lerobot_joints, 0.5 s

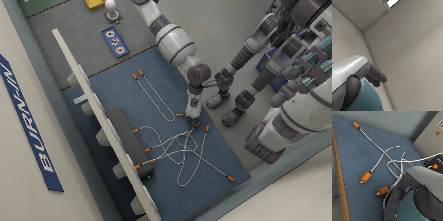R joints 88 38 -100 124 26 -61 65, 524 43 799, -1 0 -100, 80 60 0, 0, tips 25 52 133, 28 67 135, 9 55 82. L joints 93 15 5 128 18 -87 6, 641 270 1645, 96 -6 -27, -27 2 -96, 119, tips 21 14 152, 30 -130 154, 6 -130 154. Torso joints 481. Base. Camera 912 284 2021, -23 -27 -94, -79 62 2
{"right_j1.pos": 87.7, "right_j2.pos": 37.9, "right_j3.pos": -100.3, "right_j4.pos": 123.9, "right_j5.pos": 25.6, "right_j6.pos": -61.1, "right_j7.pos": 65.1, "right_grip.pos": 0, "right_thumb_x.pos": 24.8, "right_thumb_y.pos": 51.9, "right_thumb_z.pos": 133.4, "right_index_x.pos": 27.6, "right_index_y.pos": 67.5, "right_index_z.pos": 135.0, "right_middle_x.pos": 8.9, "right_middle_y.pos": 55.2, "right_middle_z.pos": 81.7, "left_j1.pos": 93.2, "left_j2.pos": 15.1, "left_j3.pos": 5.1, "left_j4.pos": 128.3, "left_j5.pos": 18.2, "left_j6.pos": -86.7, "left_j7.pos": 6.3, "left_grip.pos": 100, "left_thumb_x.pos": 21.4, "left_thumb_y.pos": 13.6, "left_thumb_z.pos": 151.9, "left_index_x.pos": 30.0, "left_index_y.pos": -129.7, "left_index_z.pos": 153.6, "left_middle_x.pos": 5.8, "left_middle_y.pos": -130.2, "left_middle_z.pos": 154.5, "t1.pos": 480.7, "forward.pos": 0.0, "left.pos": 0.0, "turn_left.pos": 0.0}

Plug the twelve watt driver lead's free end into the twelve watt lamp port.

{"right_j1.pos": 87.7, "right_j2.pos": 37.7, "right_j3.pos": -100.3, "right_j4.pos": 123.7, "right_j5.pos": 25.7, "right_j6.pos": -61.2, "right_j7.pos": 65.0, "right_grip.pos": 7, "right_thumb_x.pos": 24.0, "right_thumb_y.pos": 39.5, "right_thumb_z.pos": 133.0, "right_index_x.pos": 26.1, "right_index_y.pos": 79.5, "right_index_z.pos": 135.1, "right_middle_x.pos": 8.9, "right_middle_y.pos": 54.2, "right_middle_z.pos": 92.7, "left_j1.pos": 93.2, "left_j2.pos": 15.1, "left_j3.pos": 5.1, "left_j4.pos": 128.3, "left_j5.pos": 18.2, "left_j6.pos": -86.6, "left_j7.pos": 6.2, "left_grip.pos": 100, "left_thumb_x.pos": 21.4, "left_thumb_y.pos": 13.5, "left_thumb_z.pos": 151.9, "left_index_x.pos": 30.0, "left_index_y.pos": -129.6, "left_index_z.pos": 153.6, "left_middle_x.pos": 5.8, "left_middle_y.pos": -130.1, "left_middle_z.pos": 154.5, "t1.pos": 480.7, "forward.pos": 0.0, "left.pos": 0.0, "turn_left.pos": 0.0}
